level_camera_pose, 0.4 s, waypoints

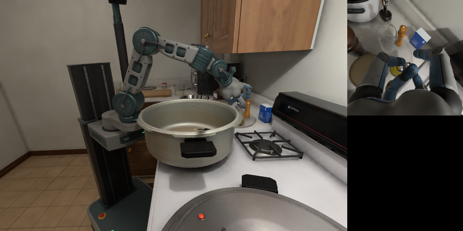R 320 241 780, 59 71 37, 23 30 -93, 20, tips 0 -12 152, 41 0 158, 0 27 164, 21 0 116. Camera 1276, -2 35 93, 100 5 0
R580560445559571537523530407020t500500500i500500500m500500500r500500500

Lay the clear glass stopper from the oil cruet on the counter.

R580559445562571533526521406005t500507496m500487495
